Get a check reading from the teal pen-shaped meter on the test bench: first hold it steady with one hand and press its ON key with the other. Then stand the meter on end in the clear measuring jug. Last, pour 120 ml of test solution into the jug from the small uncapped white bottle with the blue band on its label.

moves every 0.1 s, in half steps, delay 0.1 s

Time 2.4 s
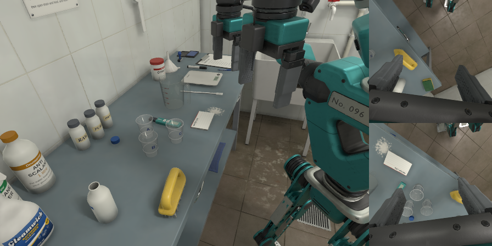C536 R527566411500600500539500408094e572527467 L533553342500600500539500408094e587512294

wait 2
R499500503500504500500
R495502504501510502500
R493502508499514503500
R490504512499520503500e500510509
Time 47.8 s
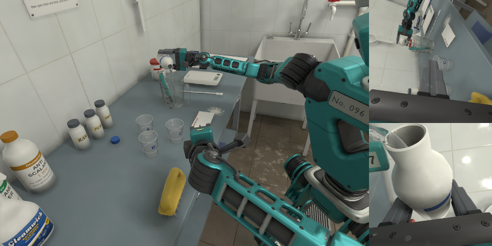C536 R461594512401497516502400494063e584607478 L505596370500530595514595471000e560582269

R500498500503500501500
hold
R500506500488500494500
R499518503472500489500
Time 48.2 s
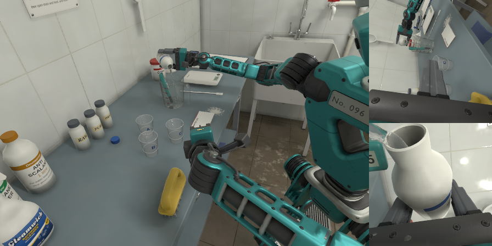C536 R461594512401495516504400492063e583608478 L505596370500530595514595471000e560582269

R499522503466500485500
R501520502466500485500
R501516497466500485500
R501510497467500487500
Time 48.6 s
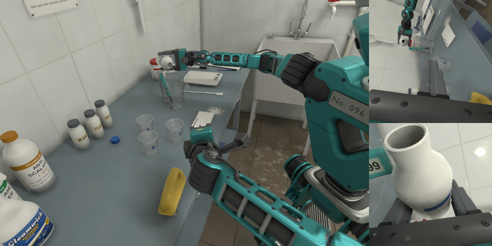C536 R461598513401507516495401511063e586594483 L505596370500530596514595471000e560582269

R501506497480500492500
hold
hold
R500498500
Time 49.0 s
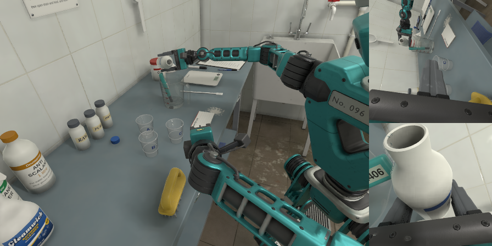C536 R461600512402517514487405530063e586587484 L505596370500530596514595471000e560582269

hold
hold
hold
hold
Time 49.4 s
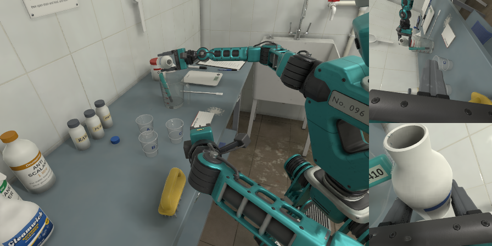C536 R461600512402517514487405530063e586587484 L505596370500530595514595471000e560582269

hold
hold
hold
hold
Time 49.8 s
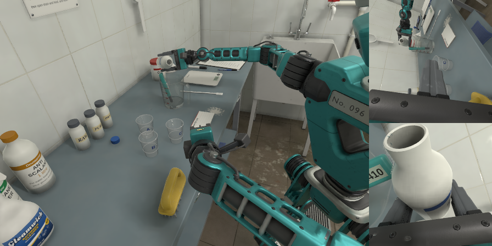C536 R461600512402517514487405530063e586587484 L505596370500530595514595471000e560582269

R502498499492500497500
R501498497483498493500e498496501
R501496497472498489500
R501492497464500486500
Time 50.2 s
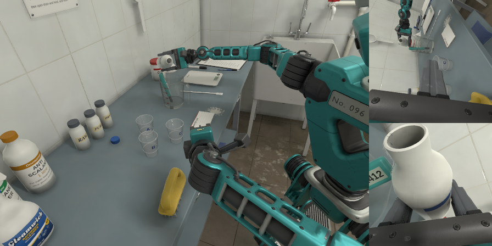C536 R461600512403521512485408535063e585587484 L505596370500530595514595471000e560582269

R501488497458500482500
R498484496456500482500
R497480495456500482500
R494474487456500482500
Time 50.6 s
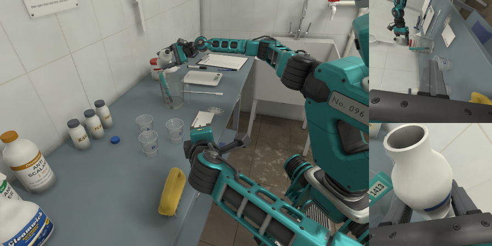C536 R461597512406535503474426562063e582581485 L505596370500530596514595471000e560582269

R491474473455500480500
R487476455457500481500
R485480436463500483500e472490498
R482488422466496485500e474498497
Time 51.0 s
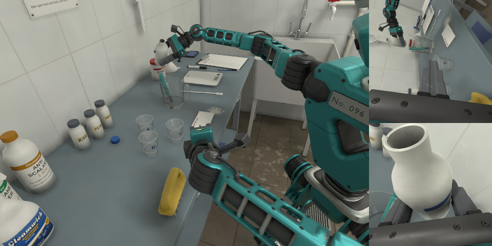C536 R460593507412546490466452581063e575577485 L505596370500530596514595471000e560582269

R481496405474492488500
R480504394484490490500
R480508385489486492500
R480512381490484494500
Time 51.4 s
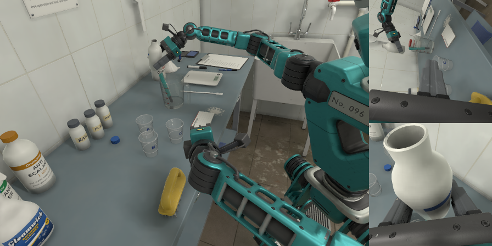C536 R455591485419552474457477587063e571575484 L505596370500530595514595471000e560582269

R479514379491484495500
R481514378493486495500
R481514378493486495500
R480512381491484495500
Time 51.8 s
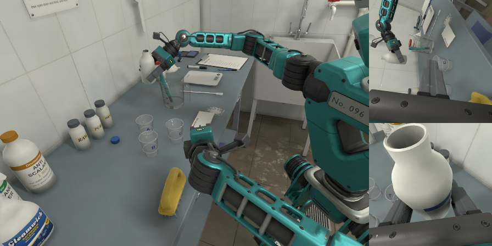C536 R450594458425554462447484583063e565574483 L505596370500530595514595471000e560583269

R480512381491484495500
R481512378493486495500
R481512378494486496500
R480514381494484496500
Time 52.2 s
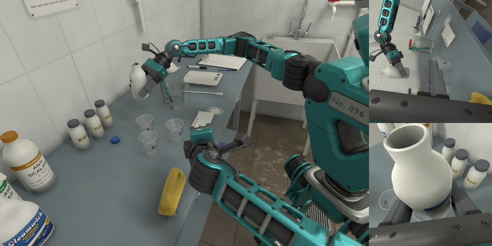C536 R446597431432554450437492577063e553574479 L505596370500530595514595471000e560583269

R481514383491484495500
R481514383493486495500e438502459 Le498500501
R484520384496488497500
R483522386497488499500
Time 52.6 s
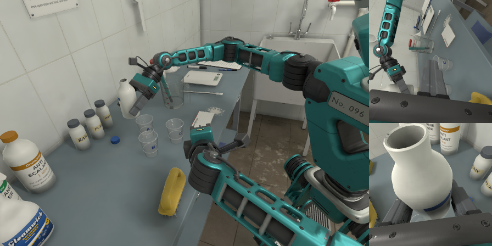C536 R441601404441554440428499569063e539576471 L505596370500530595514595471000e560582269

R484530390497486499500
R485532392500488500500
R487534391500488500500
R486534389500488500500e447508428
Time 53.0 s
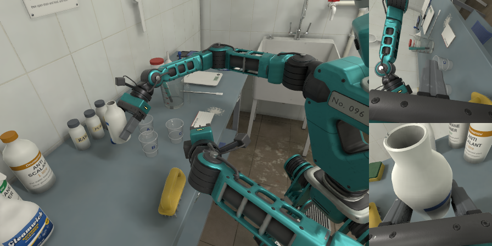C536 R437607379448553434422500562063e526578459 L505596370500530595514595471000e560582269

R485532392500488500500
R483530392500488500500
R487538400500490500500
R489546412499492503500
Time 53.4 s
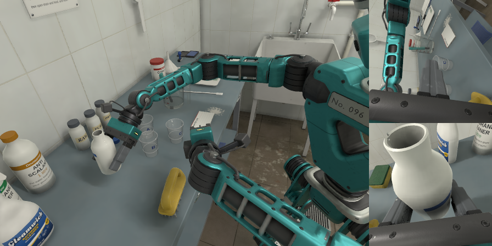C536 R434615354455554429416500554063e514581441 L505596370500530595514595471000e560583269

R490558434499494503500
R491568453500496500500
R495570471
R498564481
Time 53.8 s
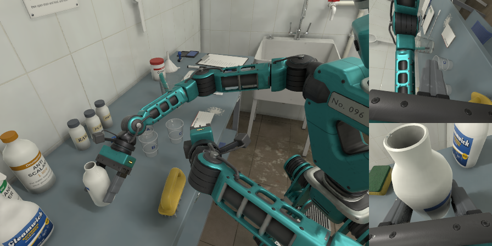C536 R431627338458553426413500549063e510589426 L505596370500530595514595471000e560583269

R497548490
R498532496
R498518501
R500510500500500500525
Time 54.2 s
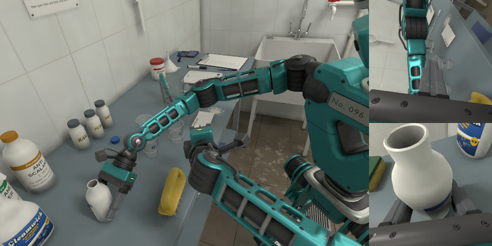C536 R431639335458553426413500549063e511596420 L505596370500530595514595471000e560583269

R500504500
hold
hold
R500500500
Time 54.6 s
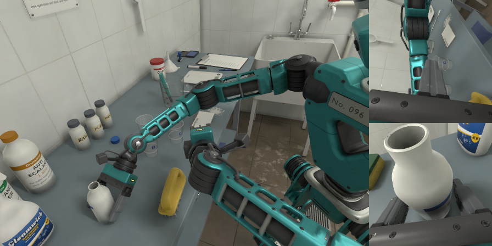C536 R431640335458553426413500549082e511596420 L505596370500530596514595471000e560583269

hold
hold
hold
R504494509
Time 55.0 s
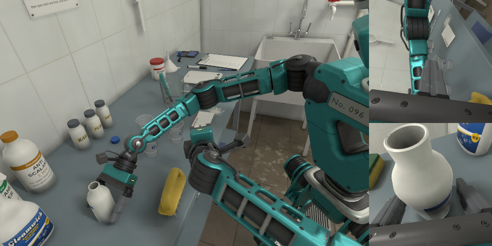C536 R431640335458553426413500549088e511596420 L505596370500530596514595471000e560583269

R511486517
R517476530
R522468541
R523456542
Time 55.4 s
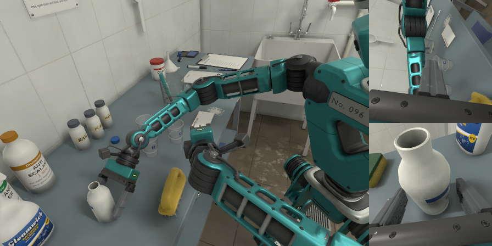C536 R433637339458553427413500550088e511594426 L505596370500530596514595471000e560583269

R522444536
R518432527
R513422523
R509418518
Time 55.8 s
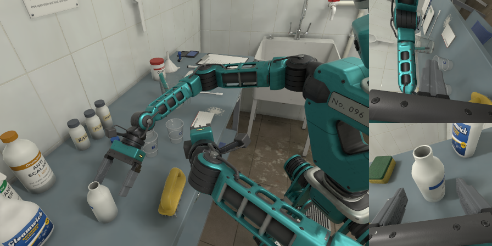C536 R437627347458553427413500550088e514586438 L505596370500530596514595471000e560583269

R507424514
R507442510e504470513
R503460507e505478511
R502480504e503488505
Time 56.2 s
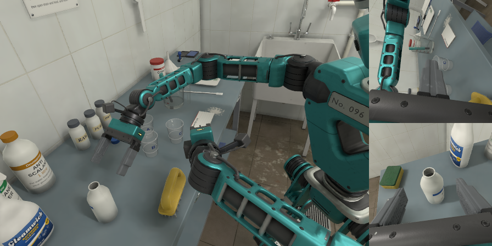C536 R439610350458553427413500550088e515579443 L505596370500530596514595471000e560583269

hold
hold
hold
L500500500500500500540
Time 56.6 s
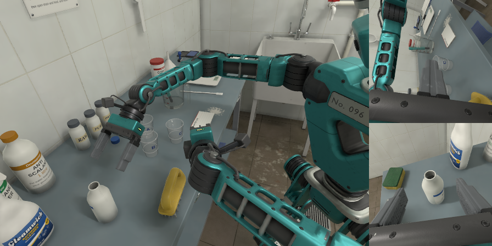C536 R440606351458553426413500549088e515577443 L505596370500530596514595471000e560583269

L500500500500500500540
L500500500500500500540
L500500500500500500540
L500500500500500500540
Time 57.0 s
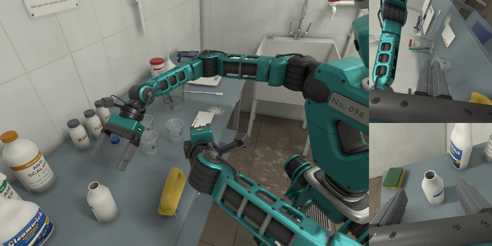C536 R440606351458553426413500549088e515577443 L505596370500530596514595471008e560583269

L500500500500500500540
L500500500500500500540
L500500500500500500540
L500500500500500500540
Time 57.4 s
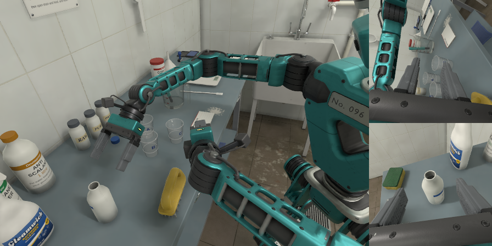C536 R440606351458553426413500549088e515577443 L505596370500530596514595471044e560583269

L500500500500500500538
hold
hold
hold
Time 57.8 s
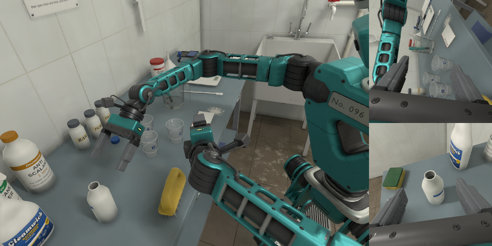C536 R440606351458553426413500549088e515577443 L505596370500530596514595471080e560583269

hold
hold
hold
hold
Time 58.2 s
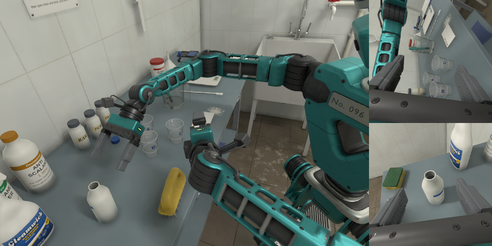C536 R440606351458553426413500549088e515577443 L505596370500530596514595471091e560583269

hold
hold
hold
hold
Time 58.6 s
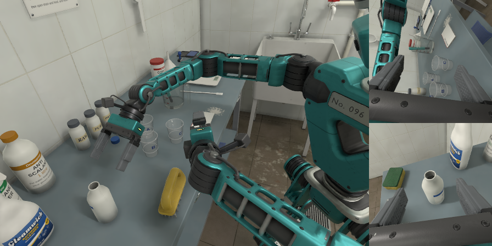C536 R440606351458553426413500549088e515577443 L505596370500530596514595471091e560583269

hold
hold
hold
hold
